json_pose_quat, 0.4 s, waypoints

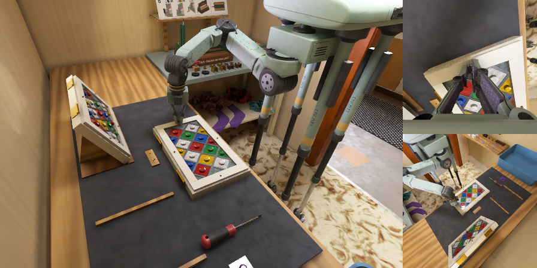R 583 -173 66, 0 0 -100, -93 36 0, 7. Base. Camera 887 592 622, -38 -69 -61, -89 46 3
{"arm": {"position": [0.583, -0.173, 0.066], "rotation": [0.001, -0.566, 0.825, 0.001], "gripper": 0.007}, "base": [0.000, 0.000, 0.000]}

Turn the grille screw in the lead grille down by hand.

{"arm": {"position": [0.585, -0.173, 0.067], "rotation": [0.002, -0.406, 0.914, 0.001], "gripper": 0.022}}
